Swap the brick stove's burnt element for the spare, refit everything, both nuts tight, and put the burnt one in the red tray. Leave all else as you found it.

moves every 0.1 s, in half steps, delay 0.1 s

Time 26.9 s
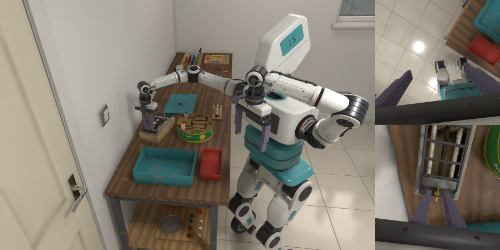C533 R432731609500600500592500461030e502656635 L552659472500600500448500586128e618608438

R500510500
hold
hold
R500500500500500500470
hold
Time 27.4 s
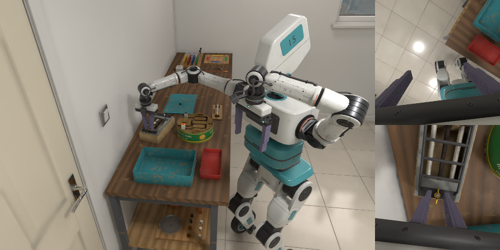C533 R432733609500600500592500461030e502657635 L552659472500600500448500586128e618608438

hold
hold
hold
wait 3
R500500500500462500500
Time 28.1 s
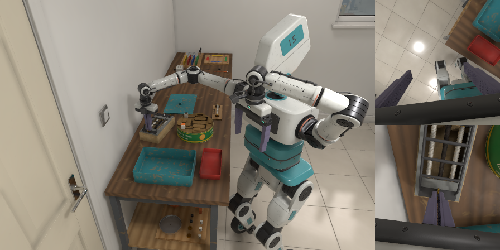C533 R432733609500600500592500461003e502657635 L552659472500600500448500586128e618608438

R500500500500422500500
R500500500500410500500
R500500500500410500500e500498500
R500500500500410500500
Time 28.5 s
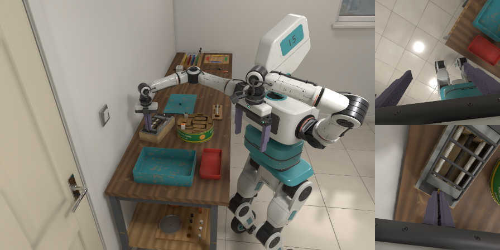C533 R432733609500600500600500506003e502658635 L552659472500600500448500586128e618608438

R500500500500416500540
R500500500500448500540
R500500500500484500540
R500500500500498500540
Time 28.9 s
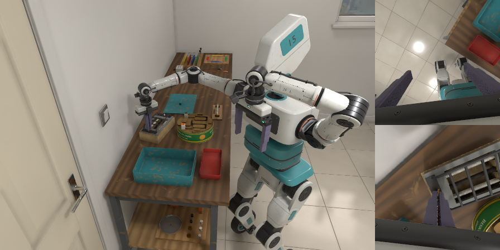C533 R432733609500600500581500559003e503658635 L552659472500600500448500586128e618608438

R500500500500500500524
hold
hold
hold
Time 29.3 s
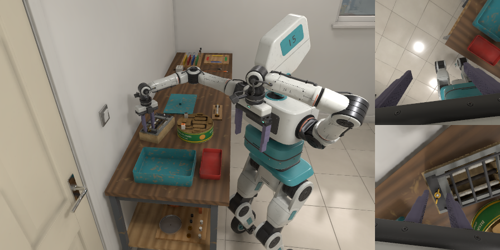C533 R432733609500600500580500560043e503658635 L552659472500600500448500586128e618608438

R498500499
R487500498
R475500499
R465500509
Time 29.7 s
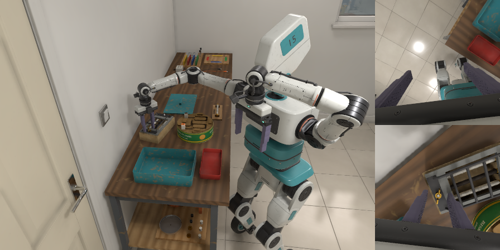C533 R431733609500600500580500560048e502658634 L552659472500600500448500586128e618608438

R460498512
R461500495
R467500473
R483498459
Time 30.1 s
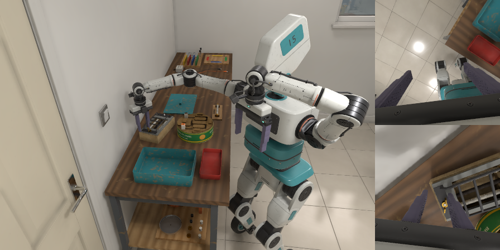C533 R423733610500600500580500559049e496659625 L552659472500600500448500586128e618608438

R505498455
R521500458
R529498464e511484522
R540498486
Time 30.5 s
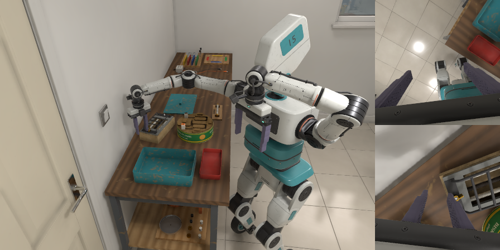C533 R423733601500600500580500560048e495658622 L552659472500600500448500586128e618608438

R544500507
R533502527
R519502540
R499500544
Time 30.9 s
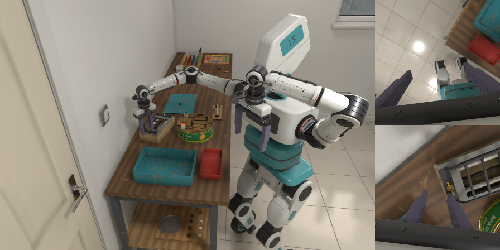C533 R431732601499600500580501560048e500656631 L552659472500600500448500586128e618608438

R481500539
R466500533
R458500521
R457498496
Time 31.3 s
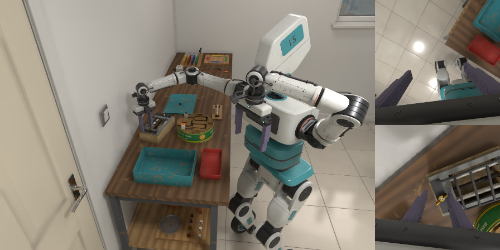C533 R428733610500600500580500559048e500657630 L552659472500600500448500586128e618608438

R463498474
R481498458
R504500453
R520500456
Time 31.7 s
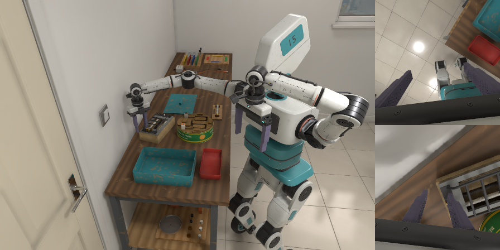C533 R421732606500600500580500559048e494658620 L552659472500600500448500586128e618608438

R529498464
R539498484
R544500506
R535502527
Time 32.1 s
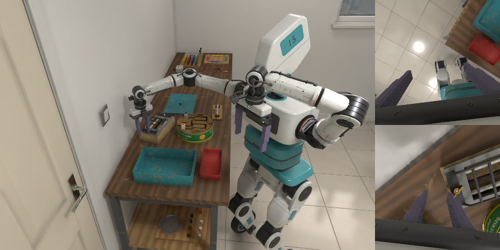C533 R427732599499600500580501560048e497657626 L552659471500600500448500586128e618608438

R521500540
R501500544
R483500539
R467502535
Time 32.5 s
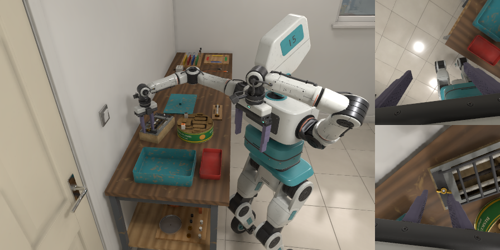C533 R431732605499600499580501560048e501657633 L552659472500600500448500586128e618608438

R457500524
R457500496
R463498474
R481498460e482494462
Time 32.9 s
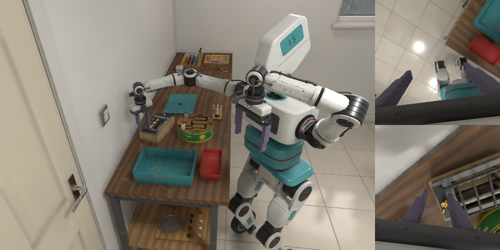C533 R424732610500600500580500559049e497658625 L552659472500600500448500586128e618608438

R502500453
R518498457
R528498462
R538500482
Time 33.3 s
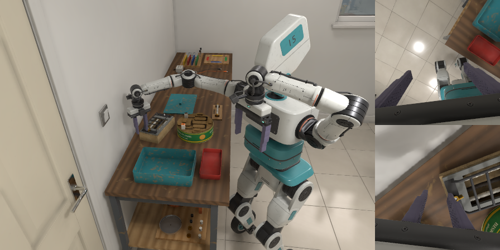C533 R423732601500600500580500560048e495657621 L552659472500600500448500586128e618608438

R543500504
R537500526
R522500539
R501502544
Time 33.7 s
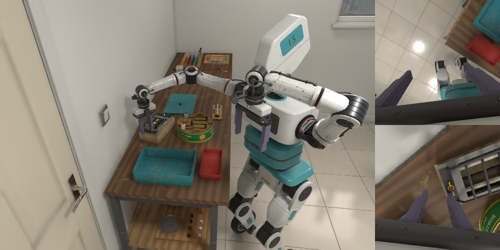C533 R431732601499600500580501560048e500656631 L552659472500600500448500586128e618608438

R481500539
R467500535
R459500523
R458500498
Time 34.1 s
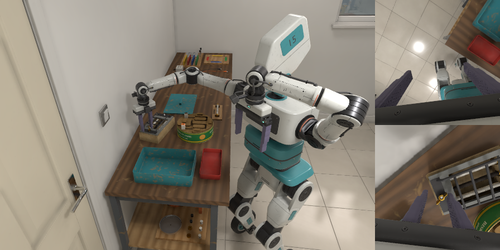C533 R428732610500600500581500559048e500657631 L552659472500600500448500586128e618608438

R461500476
R479500460
R502500453
R518498457
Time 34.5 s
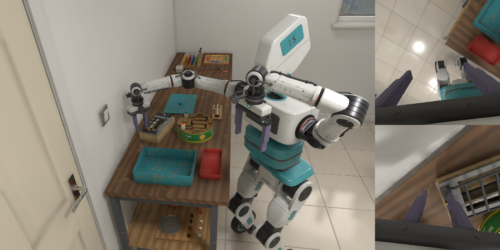C533 R421732606500600500580500559049e495658620 L552659472500600500448500586128e618608438

R526498463e510484520
R538498480
R544500501
R537500524
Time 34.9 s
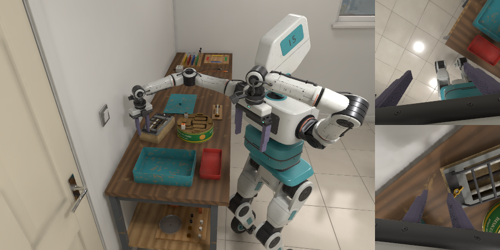C533 R427732599499600500580500560048e497655625 L552659471500600500448500586128e618608438

R524500539
R503500543
R483500541
R469502535
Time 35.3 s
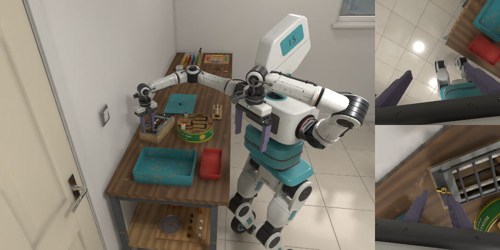C533 R431731605499600500580501560048e501656633 L552659472500600500448500586128e618608438

R469502522
R503500503
R539498490
R533498492
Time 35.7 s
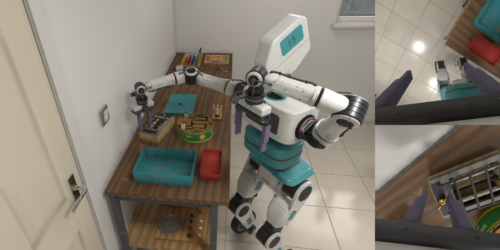C533 R428732610500600500580500560048e500657631 L552659471500600500448500586128e618608438

R511500496
hold
R500500500500500500460
R501498502500500500460
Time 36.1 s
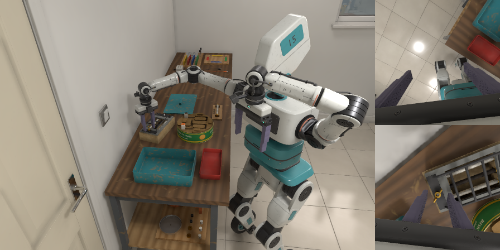C533 R432732609499600500580500560048e503657635 L552659472500600500448500586128e618608438

R500500500500500500460
hold
R500500500
R500500500500500500468
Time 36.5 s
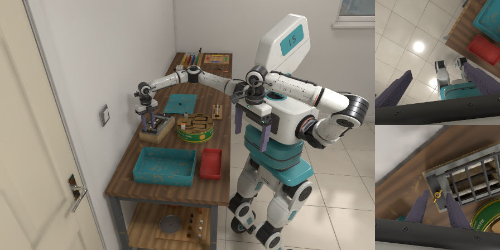C533 R432732609499600500580500560032e503657635 L552659472500600500448500586128e618608438

R500500500
hold
hold
R500494500
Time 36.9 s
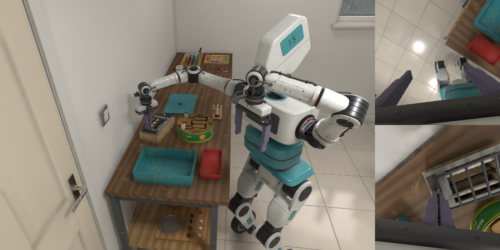C533 R432732609499600500580500560003e503657635 L552659472500600500448500586128e618608438

R500488500
R500482500
R500482500
R501488502
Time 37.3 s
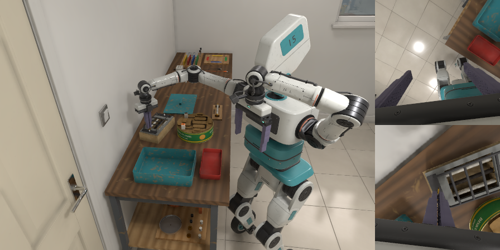C533 R432729609499600500580501560003e503656635 L552659472500600500448500586128e618608438

hold
hold
hold
R500480492
R500462479
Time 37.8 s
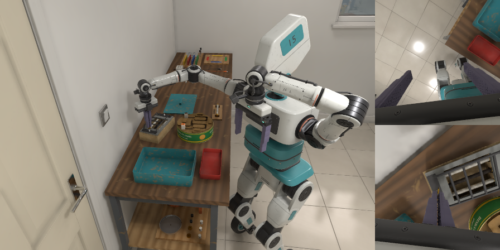C533 R432728609499600500580500559003e503656635 L552659472500600500448500586128e618608438

R500468452
R498488425e480482462
R498522419
R499554429
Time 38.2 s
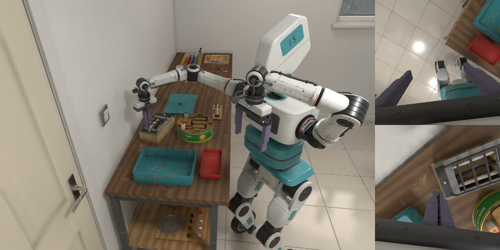C533 R432722599499600500580500560003e500653630 L552659472500600500448500586128e618608438

R500580458
R500588485
R499576498
R498554501
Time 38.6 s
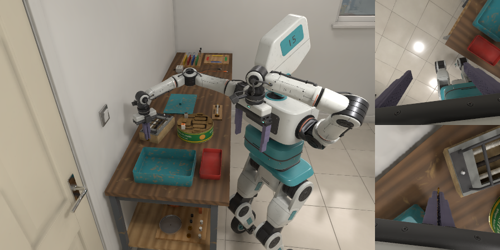C533 R432738589500600501580500559003e497657625 L552659472500600500448500586128e618608438

R500536500
R501526502
R501522502
R500520500500500500527
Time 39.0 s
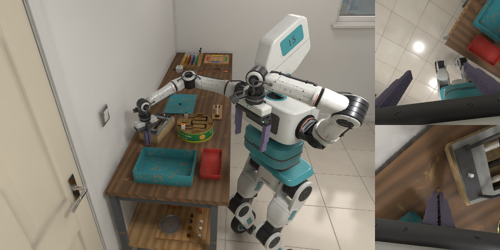C533 R432747589499600500580500560003e496660624 L552659472500600500448500586128e618608438

R500512500
R500504500
hold
hold
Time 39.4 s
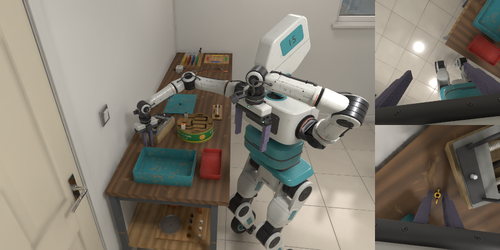C533 R432750589499600500580500560030e496662623 L552659472500600500448500586128e618608438

hold
R500478500
R500452500e504478505
R500424500e506466506
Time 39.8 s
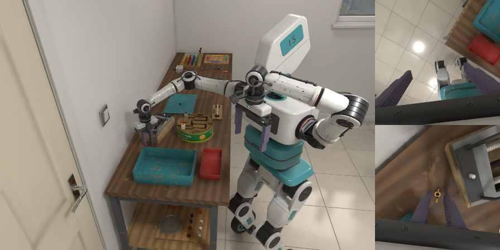C533 R432747589499600500580500560030e496661624 L552659472500600500448500586128e618608438

R501406504500504500500
R506406525499518498500
R513420548499534498540
R518450574500550500540
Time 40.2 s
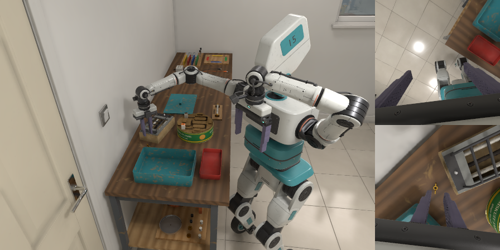C533 R433727593500600500586501551030e498654627 L552659471500600500448500586128e618608438

R522480592502564499540
R522496600499570498540
R524500599499568498540
R523500595502566499540
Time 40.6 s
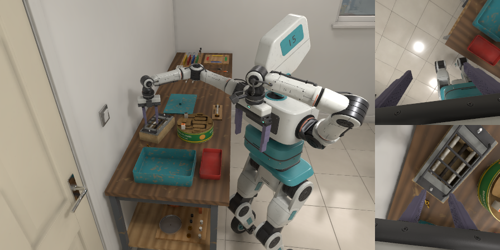C533 R438723613500600499600500505066e506655640 L552659472500600500448500586128e618608438

R521500588502562499540
R517500568500548500534
R512500545500532500500
R505500522502516499500
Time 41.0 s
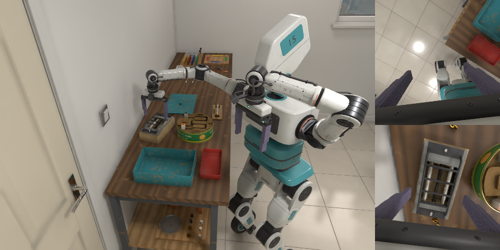C533 R442723630500600499593500464128e514660649 L552659472500600500448500586128e618608438

hold
hold
hold
R501518502
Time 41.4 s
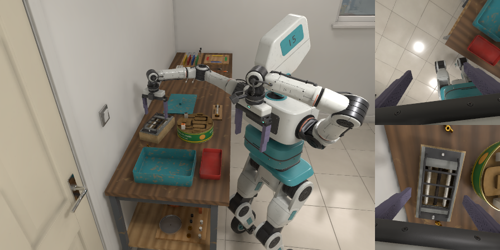C533 R442722632500600500592500460128e515660650 L552659472500600500448500586128e618608438

R501536502
R501550502
R500554500
R500544500
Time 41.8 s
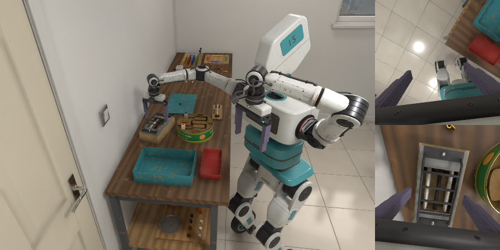C533 R442731632500600500592500460128e515662650 L552659472500600500448500586128e618608438

R500530500
R500522500
R500518500
R500510500
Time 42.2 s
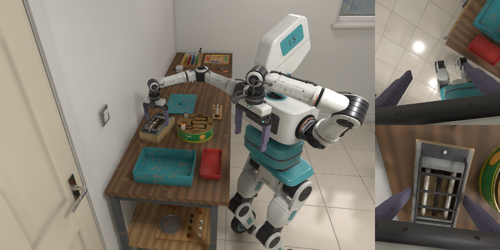C533 R442738632500600500592500460128e515663650 L552659472500600500448500586128e618608438

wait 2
R500500500500500500460
R500500500500500500460
R500500500500500500460
R500500500500500500460
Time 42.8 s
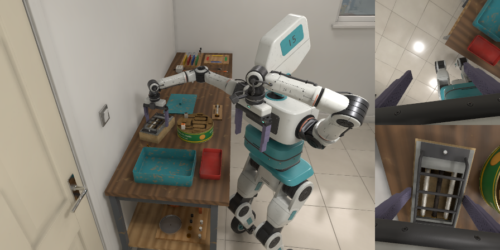C533 R442739632500600500592500460122e515663650 L552659472500600500448500586128e618608438

R500500500500500500490
R500500500500500500490
R500500500500500500490
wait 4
R500482500
R499466498
R499452498
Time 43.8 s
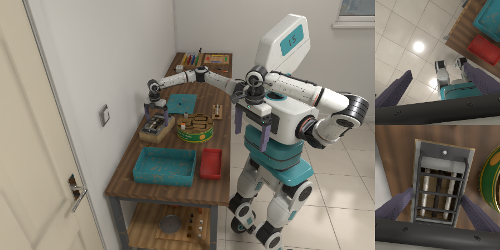C533 R442738632500600500592500460120e515663650 L552659472500600500448500586128e618608438

R499442498
R503432489
R507428475
R517446447
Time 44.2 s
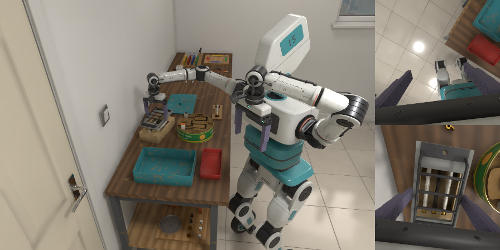C533 R443726631500600500592500460120e515661650 L552659472500600500448500586128e618608438

R526470421
R530482407
R531484409e490484488
R525488430e490484488
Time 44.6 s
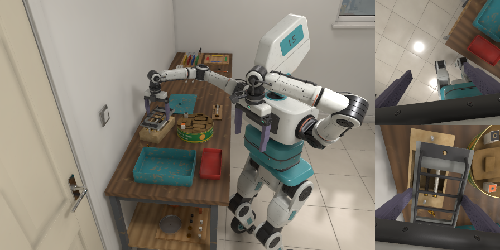C533 R447718616500600501592501460120e514660649 L552659472500600500448500586128e618608438

R516490451e491490490
R508494477e494494494
R502496493
hold
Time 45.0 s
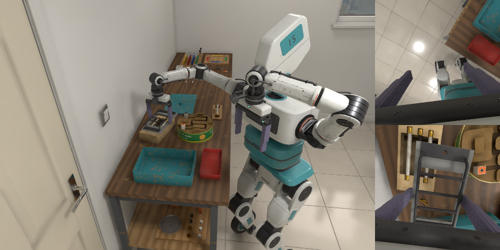C533 R451716604500600501592500460120e512657647 L552659472500600500448500586128e618608438

hold
B498500497
B494500489
B487500478
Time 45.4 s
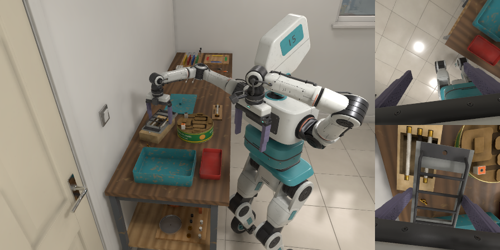C533 R451716605500600500592500460120e513657647 L552659472500600500448500586128e618608438

R503496503 B480501467
L503498503 B474501457
R503496503 B469501448
L501500502 B465502440
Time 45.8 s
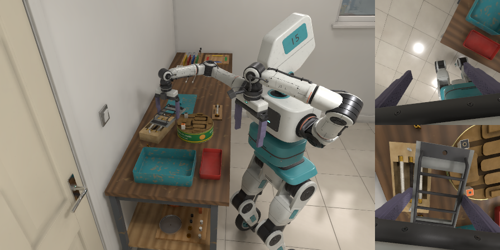C533 R465716624500600500587500451120e530657660 L552659481500600500457500590128e614608442

R502496501 B461503433
B458503428
B456503426
B455503424
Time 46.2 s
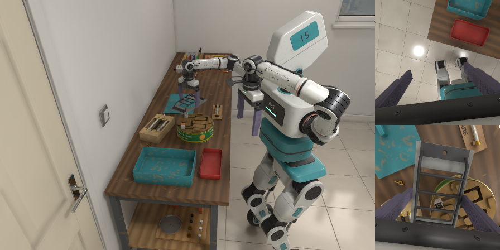C533 R500717659500600500576500434120e571658681 L556659502500600500476500597128e608608450

B455503424
B457503427
B459503431
B462502436
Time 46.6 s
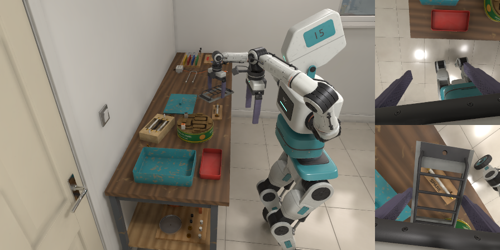C533 R547717690500600500558500419120e622658694 L565659524500600500499500600128e604608461

L499500498 B466502442
B472502451
B477501461
R495496497 B483500471
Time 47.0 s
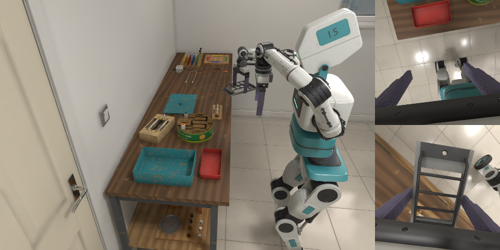C533 R588716705500600500542500409120e662658696 L576659539500600500518500598128e602608470

L499500498 B490500482
B497500492
R495498497 L497502497 B505500492
B515500482
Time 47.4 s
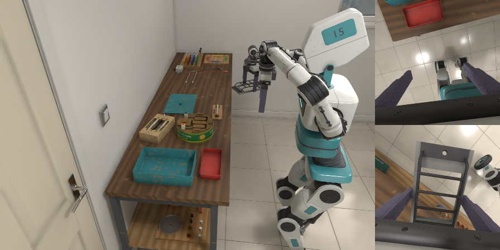C533 R602716708500600500537500407120e676657695 L580659543500600500524500597128e602608473

R501498502 B526499468
B536498456
R501498502 B543498445
L499500502 B549497437
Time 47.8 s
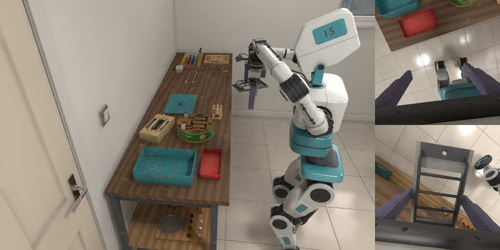C533 R606716717500600500528500404120e678657697 L569659554499600500532500595128e585608482

B554497431
R501498502 B557496428
B557496428
B555496430
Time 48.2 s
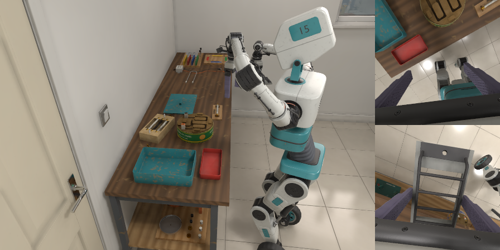C533 R619716735500600500508500400120e685658700 L548659584500600500551500586128e549608510

B552497434
B546497441
R499496498 B539498450
B530499461
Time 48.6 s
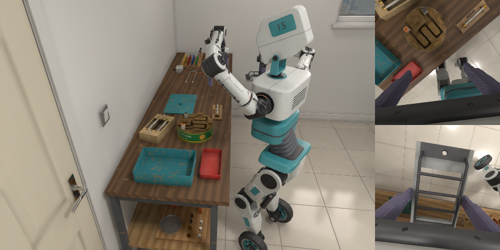C533 R634717750500600500487500401120e692658703 L534659617500600500568500573128e520608544

B521499474
R499494496 B510500487
R498496499 L501500496
L500500494
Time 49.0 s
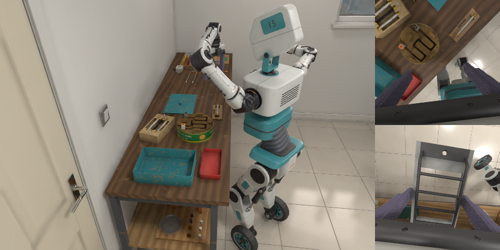C533 R642717756500600500478500402120e695658703 L531659632500600500574500567128e510608561

R499494498
hold
hold
hold
